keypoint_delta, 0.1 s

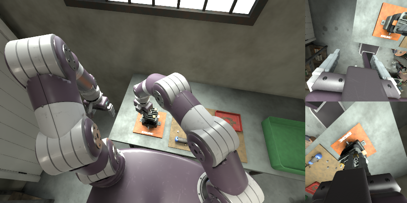R -50 744 405, 0 100 0, -80 0 60, 17. L -250 636 348, 0 100 -1, 98 0 -20, 94. Base. Camera 1720, 0 84 55, 100 0 0

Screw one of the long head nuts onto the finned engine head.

R500500500507500512494500486 L500500500 B500500500
